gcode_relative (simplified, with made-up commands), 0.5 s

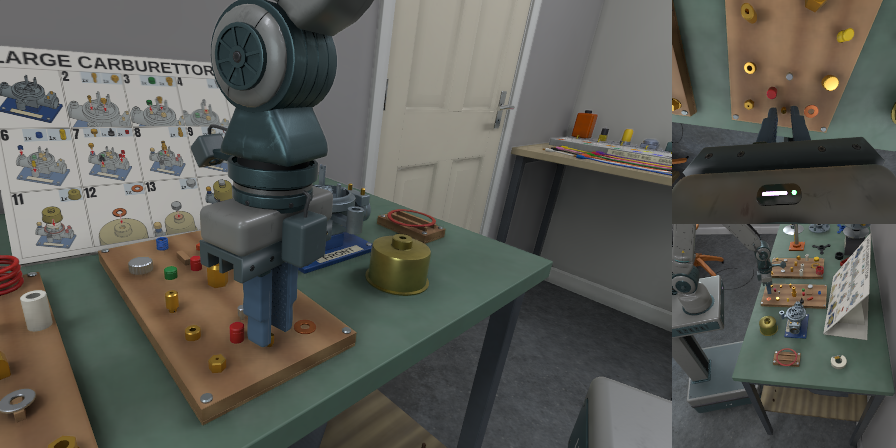R 431 0 24, 0 0 -100, -5 -100 0, 19. Camera 236 237 243, 46 -81 -36, -85 -52 7

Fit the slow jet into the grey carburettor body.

G91 G1 X0.1 Y-0.1 Z-6.1
